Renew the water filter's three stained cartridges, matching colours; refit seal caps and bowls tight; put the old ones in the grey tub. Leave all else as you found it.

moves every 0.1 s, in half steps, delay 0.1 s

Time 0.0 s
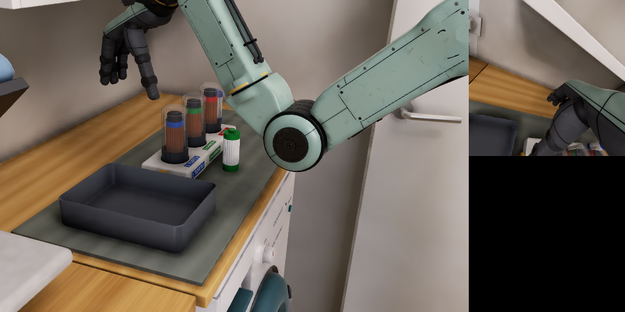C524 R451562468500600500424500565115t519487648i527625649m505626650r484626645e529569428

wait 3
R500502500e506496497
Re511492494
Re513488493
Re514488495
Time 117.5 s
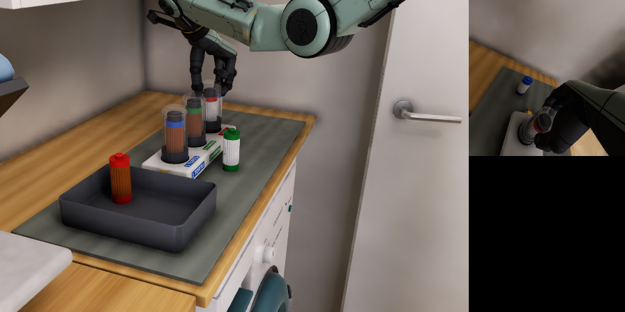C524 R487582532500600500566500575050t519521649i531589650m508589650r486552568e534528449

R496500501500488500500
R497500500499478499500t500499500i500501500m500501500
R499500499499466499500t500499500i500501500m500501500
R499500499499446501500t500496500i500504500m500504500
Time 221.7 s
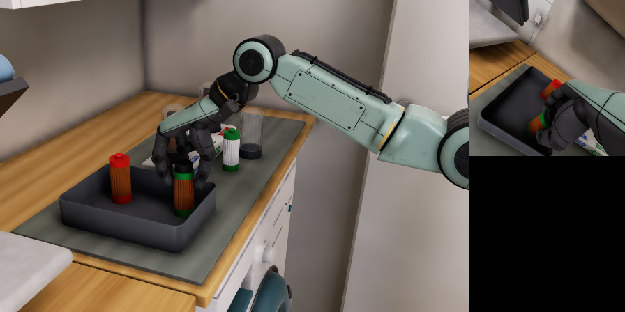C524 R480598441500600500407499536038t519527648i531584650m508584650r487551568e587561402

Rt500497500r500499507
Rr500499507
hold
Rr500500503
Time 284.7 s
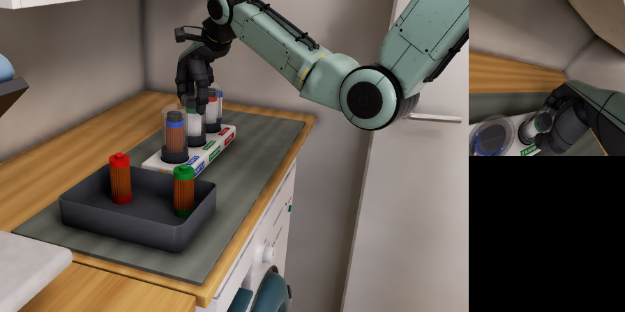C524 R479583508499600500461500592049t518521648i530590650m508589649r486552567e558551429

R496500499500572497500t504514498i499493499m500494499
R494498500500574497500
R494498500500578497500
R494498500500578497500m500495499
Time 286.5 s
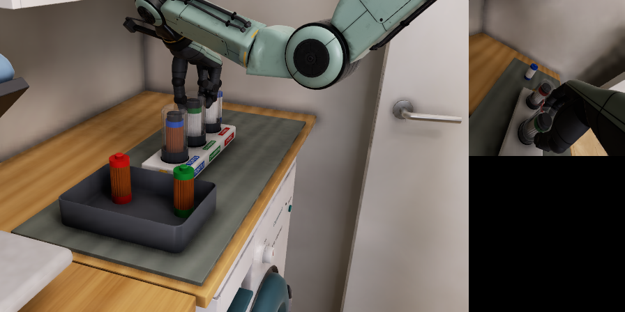C524 R479583508500600500561500579049t520521649i530590650m507589650r486552567e535537435

R494500500499492499500
R497500500499484499500t501499500i500501500m500501500
R499500501500474500500t501499500i500501500
R500500500500460500500t500496500i500504500m500504500
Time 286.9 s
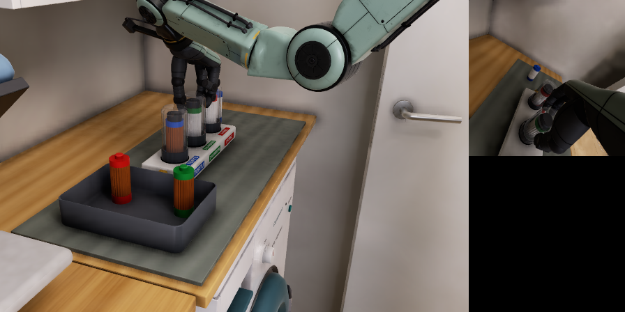C524 R478583508500600500555500584053t519520649i530592650m507591650r486552567e537538434

R501500499500438500500t500495500i500506500m501506500r500498505
R501500499500424500500t500497500i500504500m501505500r500499506
R503500500500422500500m501502500r500499506
R501500501500426500500r500499506
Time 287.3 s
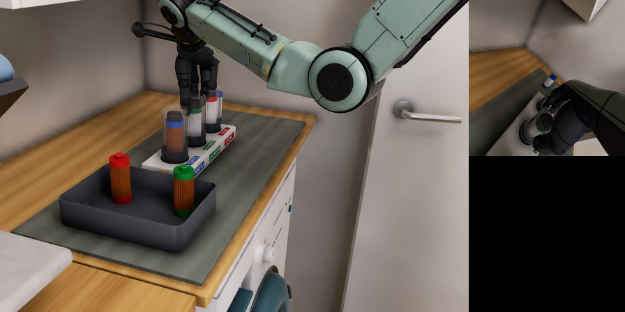C524 R478583508500600500515500599062t519516649i530597650m508597650r486550571e547546430

R500502500501428501500r500499505
R500502500500430503500r500499504
R501500501499432501500r500499503
R501500501499432501500
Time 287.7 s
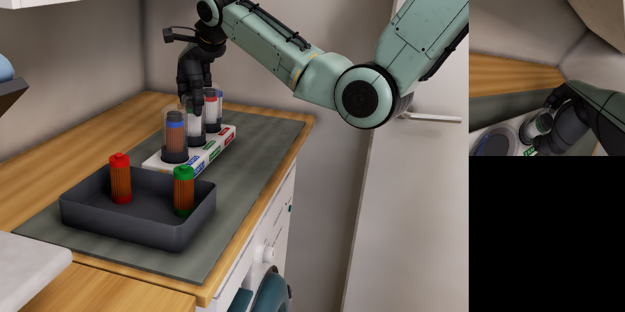C524 R478583508500600500460500592062t520515649i530597650m508597650r486549578e557551429

R500500500499432501500
R500502500499432501500
R500500503499430501500
R501500501499430501500
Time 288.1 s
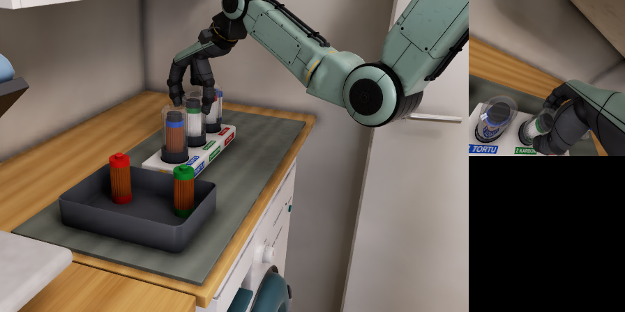C524 R478583508500600500416500555062t520515649i530597650m508597650r486548580e560550435

R501500501499430501500
R500500500499428501500
R500500500497426500500
R501500501499424499500
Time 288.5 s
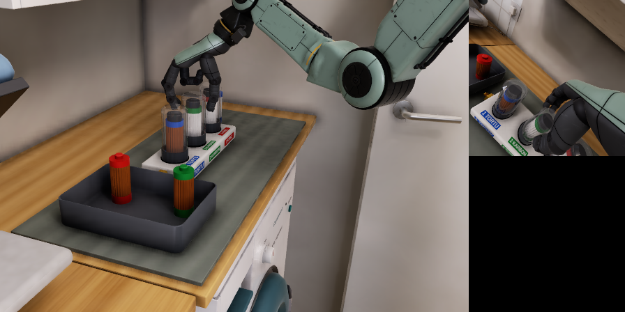C524 R478583508500600501401500510062t520515649i530597650m508597650r486548580e559546443

R499500501499424499500
R500500500497424500500
R500498500497430500500
R500496500499438499500
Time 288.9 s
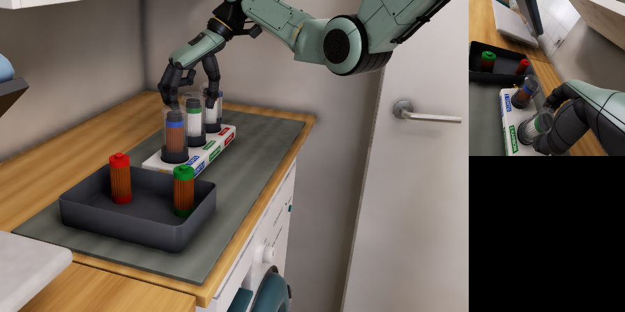C524 R478583508500600501414500448062t520515649i530597650m508597650r486548580e550531459

R500498500499444499500
R500498500499450499500
R500498500500458500500
R501498499500468500500
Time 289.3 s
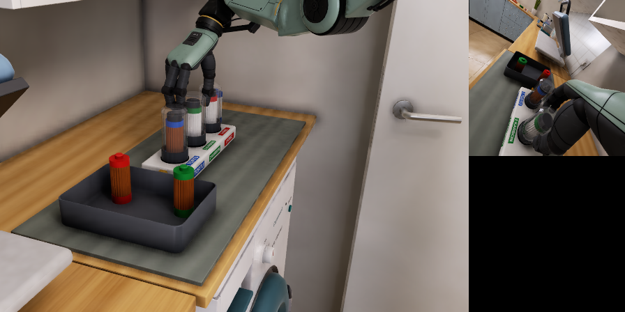C524 R478583508500600500439500421062t520515649i530597650m508597650r486548580e543520466

R501498499500484500500
R500498500
hold
hold
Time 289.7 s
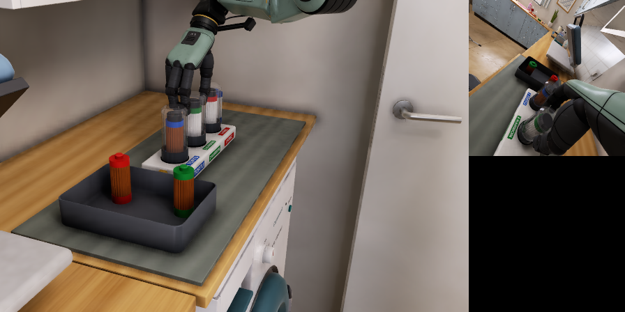C524 R478583508499600500451500413062t520515649i530597650m508597650r486548580e540513469

Rt500503500i500497500m500497500
Rt500505500i500495500m500495500
Rt500505500i500495500m500495500
Rt500504500i500495500m500495500
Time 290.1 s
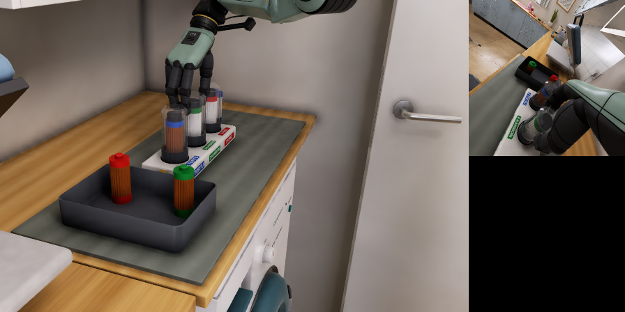C524 R478583508500600500451500413056t520519649i530593650m508593650r486548580e539513469

Rt500499500i500495500m500495500
Ri500494500m500495500
Ri500500499m500499500
Rt501515498i500494499m500495499r500500499
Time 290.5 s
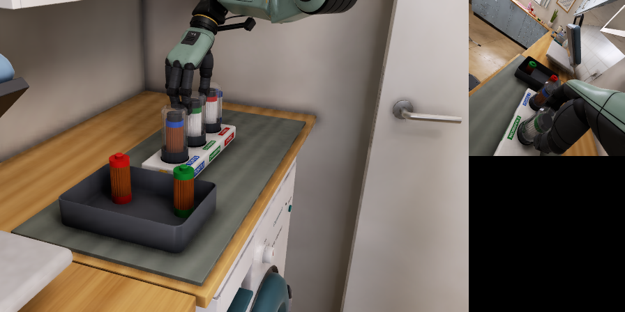C524 R478583508500600500451500413052t520518649i531589650m508588650r486548580e539514469

Rt502532493i499487497m499488496r500500496
Rt504544487i498479495m499481493
R500500500500504500500i498478495m499481493r500500496
R499500499500520500500t504543487i498476495m499479493r500500497
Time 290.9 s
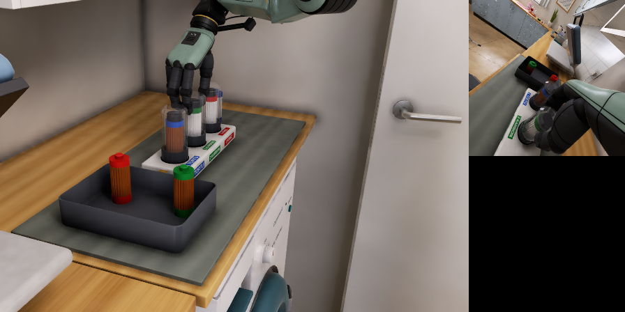C524 R478583508500600500451500413047t520522648i531589650m508588650r486548576e540514469

R499500499500536500500i497476494r500500497
R500500500500546500500t504543486i497477494r500501497
R500500500500552500500
R500500500500558500500t505544486m500480493r500501497
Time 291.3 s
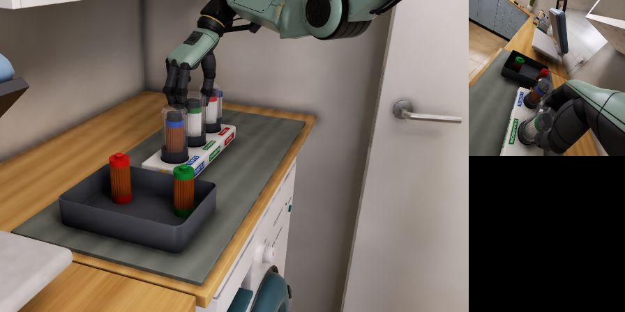C524 R478583508500600500428500430047t519522649i531588650m507587650r486549572e545523464

R500500500500566500500
R499500499500572500500r500501497
R499500499501576501500
R500500497501578501500
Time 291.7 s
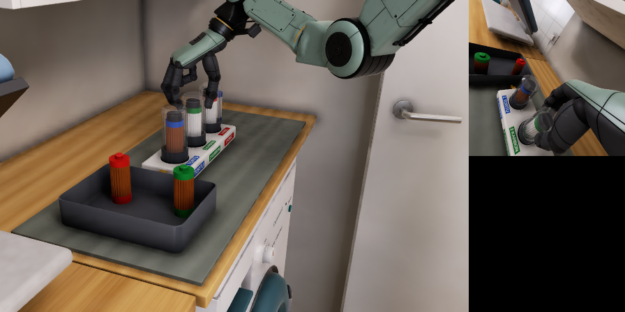C524 R478583508500600500402500482047t519521649i531588650m508587650r486550568e556541450

R499500499500576500500r500501499
R497500497500574500500
R497500497503572500500
R497500497503568500500
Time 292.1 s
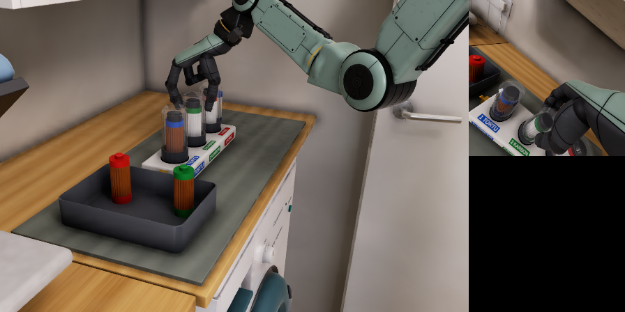C524 R478583508500600499405500532047t518522649i531587650m508587650r486551567e560548440

R497500497500566500500
R497500497500566500500
R497500497501566499500t508544486
R496500499501564499500
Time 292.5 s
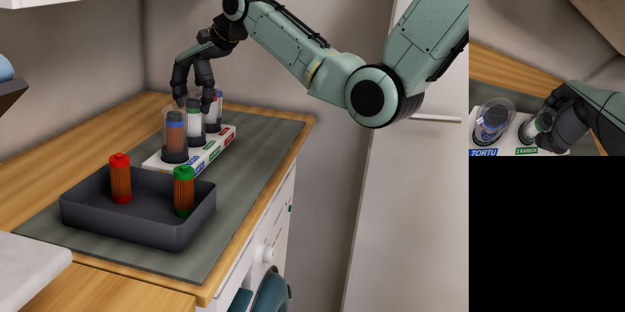C524 R478583508499600500433500574046t517522649i531587650m508587650r486551567e561551431

R496500499501552499500
R496500499501540499500
R496500499500534497500
R496500499500532497500
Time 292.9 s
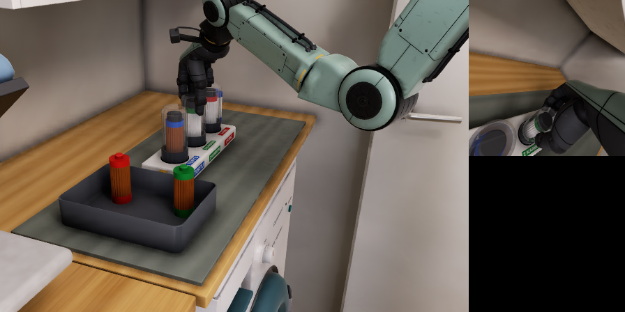C524 R479583508499600500465500594046t518522649i531587650m508587650r486551567e557551428

R496500499501528499500
R496500499500522500500
R496500499499520499500t509544486
R496500499500520497500
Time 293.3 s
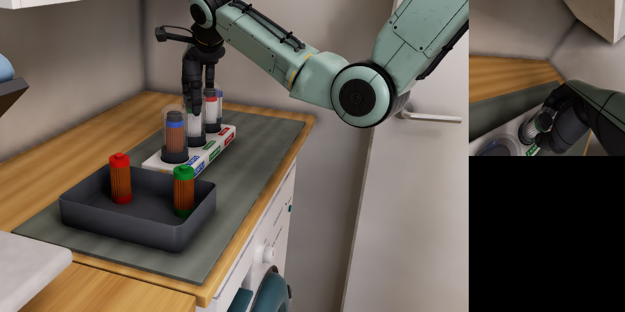C524 R479583508499600500484500599046t518522649i531587650m508587650r486551567e554550428

R494500497500514497500
R493500498500508500500
R493500498500506500500
R494500497499506499500
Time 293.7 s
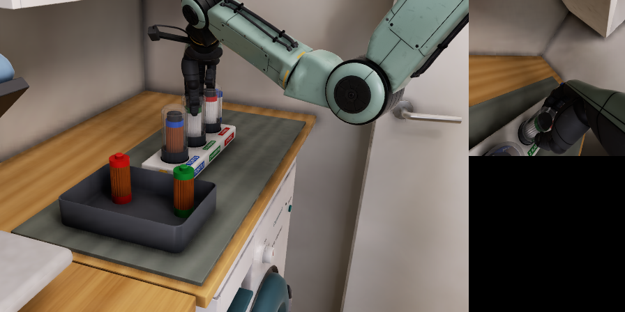C524 R479583508499600500495500600047t519522649i531588650m508587650r486551567e552549429

R494500500499508499500
R493500498501508499500
R494500497501512499500
R493500498499518499500
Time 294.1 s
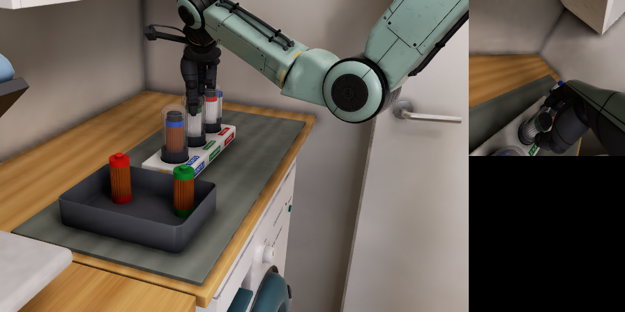C524 R479583508499600501501499600046t519522649i531588650m508587650r486551567e551548429

R494500500499520499500
R493500498500520500500
R493500498500522500500
R496500499499522499500
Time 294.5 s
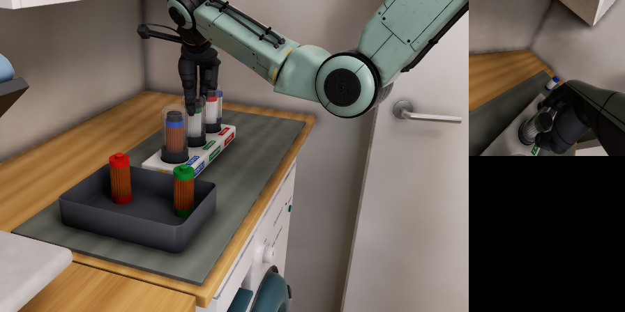C524 R479583508499600500516500599046t517522649i531588650m508587650r486551567e548547430

R494500500500522497500t511544486i496477494
R494500500500522497500
R496500499499522499500
R496500499499520499500
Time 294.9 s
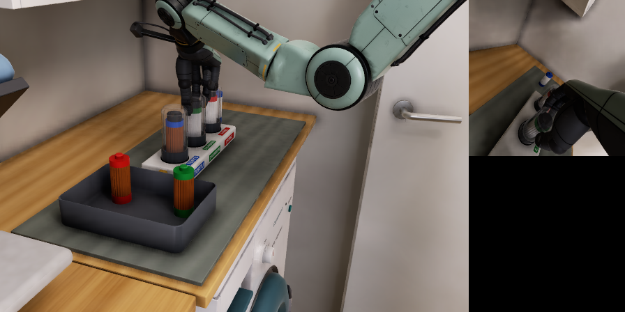C524 R479583508500600501532500595047t517522649i530588650m508587650r486551567e544544431

R496500499499516499500
R496500499499512499500
R496500499500510500500
R496500499500508500500
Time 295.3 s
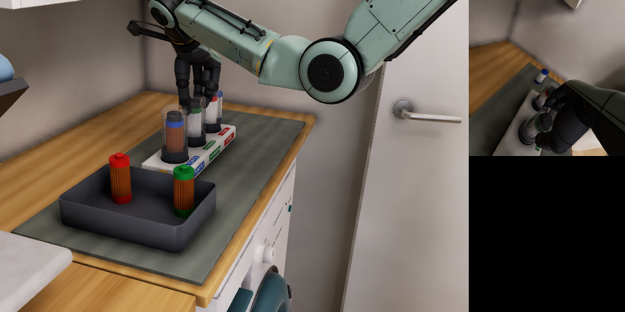C524 R479583508499600501542500591047t517522649i530588650m508587650r486551567e541542432

R496500499499508499500
R496500499499508499500
R496500499499510499500t513544486
R496500499499510499500
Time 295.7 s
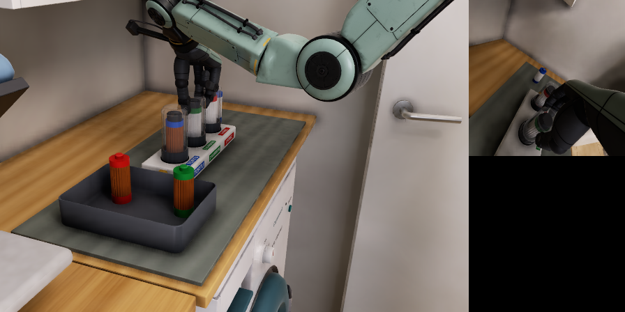C524 R479583508499600501546500589047t517522649i530588650m508587650r486551567e540541433

R496500499499508499500
R494500500499508499500
R494500500499510499500
R496500499500510500500
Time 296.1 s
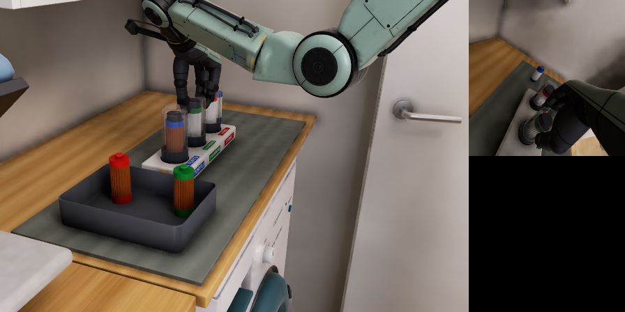C524 R479583508500600500551500586047t517522649i530588650m508587650r486551567e538540433

R496500499500510500500
R496500499499510499500
R500500500500500500500
Rt516544486m499478492
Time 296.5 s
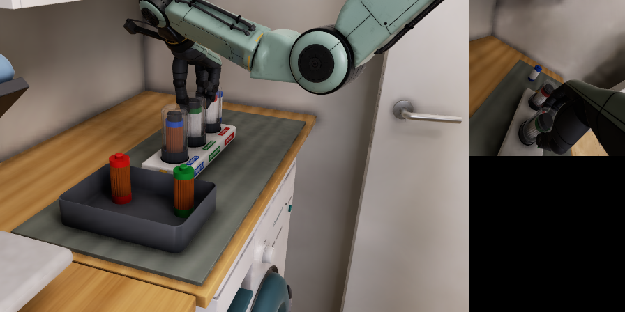C524 R478583508499600501554500584046t515522648i530588650m508588650r486551567e537539434

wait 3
Rt514540488i497479494m500481493
Rt507519497i499490498m500491497
Rt500499500i500500501m499500500
Ri500501500m499500500
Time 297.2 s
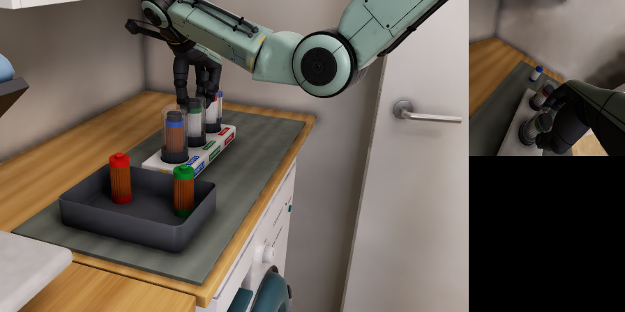C524 R479583508499600501552500585048t516521649i531588650m508588650r486551567e538540433

Rt501500500m500501500
R499500499t501500500i500501500
Rt501499500i500502500m500501500
Rt502495500i500506500m500505500r500499502
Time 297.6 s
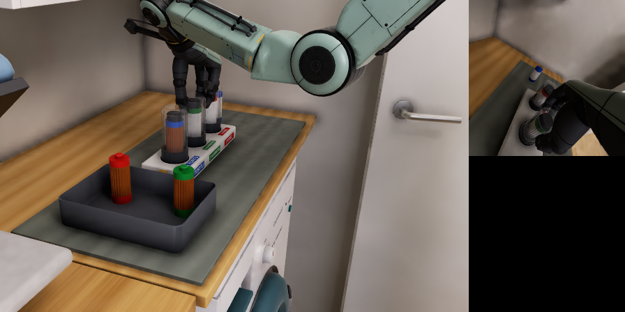C524 R478583508499600501553500585052t516519649i531590650m507590650r486551567e538540434

Rt503494500i500508500m501509500r500498506
Rt502493500i500509500m501510500r500499506
Rt501497500i500505500m500505500r500499507
Rt501499500i500501500m500501500r500499506
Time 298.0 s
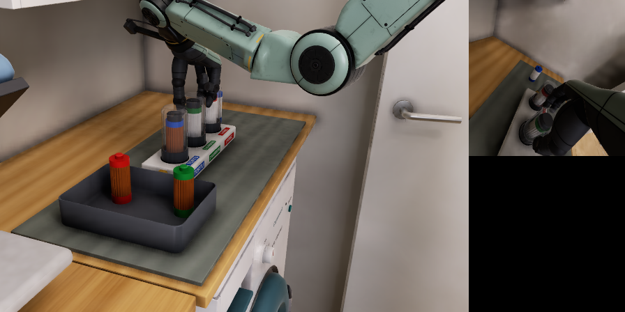C524 R478583508499600501553500585068t519512649i531599650m508600650r486550573e538539434

Rr500499505
hold
hold
R500498500
hold
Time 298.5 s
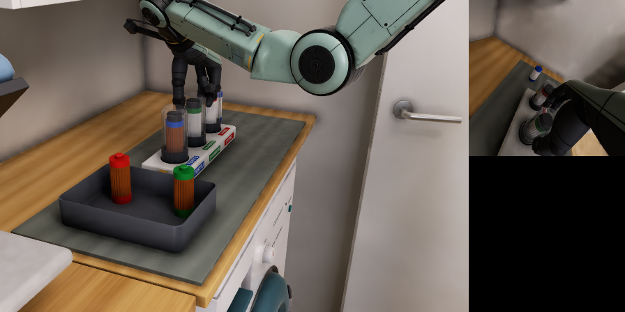C524 R478583508499600501553500585069t519512649i531600650m508600650r486548579e538539434

R500494500500494500500
R500488500500488500500
R501478499500480500500
R501468499500472500500
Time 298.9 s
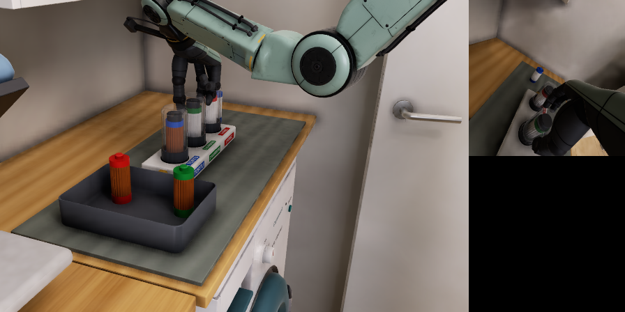C524 R478582508499600501550500587069t519512649i531600650m508600650r486548579e538540433

R500458500500468500500
R500452497500468500500
R491462467500476500500
R475476429500488500500
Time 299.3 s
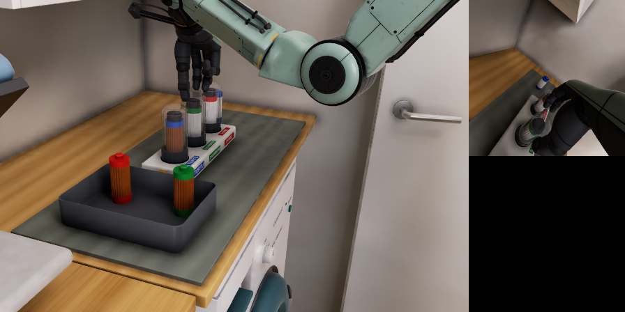C524 R478573508499600501529500596069t519512649i531599650m508600650r486548579e542543432

R469490410500496500500
R469496410500498500500
R477500430499498499500
R485502456499498499500
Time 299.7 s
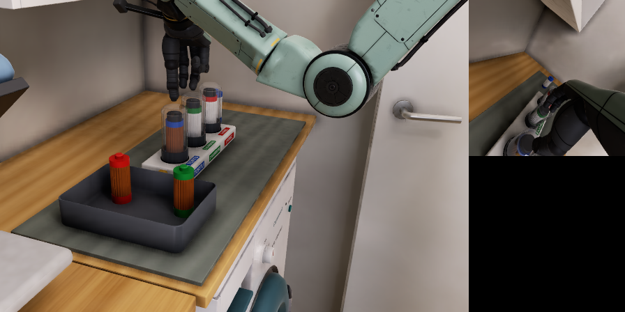C524 R472569491499600501523499597068t519512649i531599650m508600650r486548579e542545424

R493502479
hold
hold
R500510500497508500500t500501500m500499500
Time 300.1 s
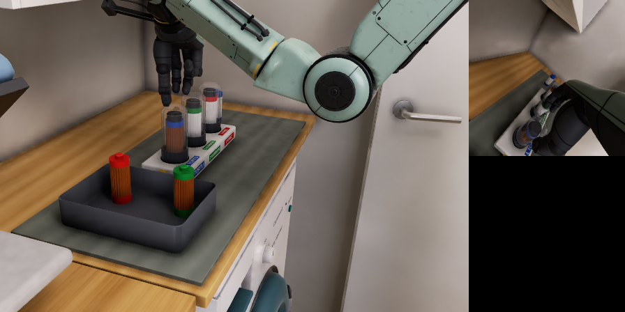C524 R470570485499600501522499598068t519512649i531599650m508600650r486548579e541546421

R500522503497518500500
R500532503500526500500
R500538503500532500500
R500538500500532500500
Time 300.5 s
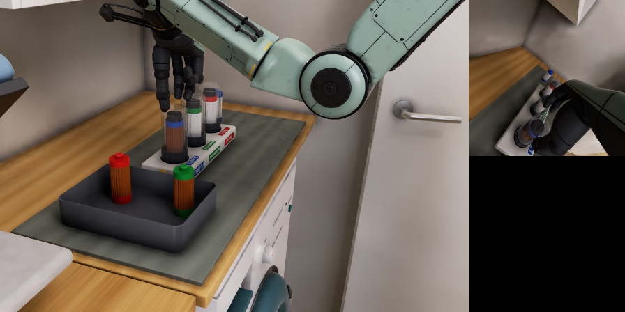C524 R470575485499600500536500593067t519513649i531599650m508599650r486548579e538544422

R500534500500528500500
R500526500500520500500
R500516500500512500500
R501508499500506500500
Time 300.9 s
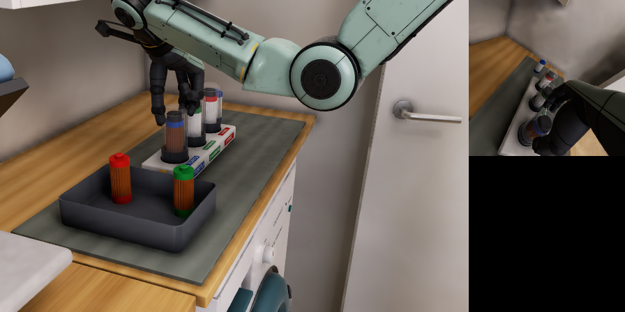C524 R470581485499600500552500585067t519513649i531599650m508599650r486548579e536542423

hold
hold
Rt500502500m500498500
Rt500505500i500496500m500495500
Rt500505500m500495500
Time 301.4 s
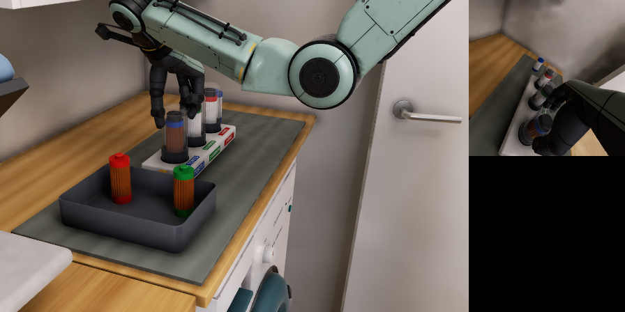C524 R470582485499600500554500584066t520514649i531599650m508598650r486548579e535541423

Rt500505500i500496500m500494500
Rt500504500i500495500m500494500
Rt500499500i500494500m500494500
Ri500494500m500494500
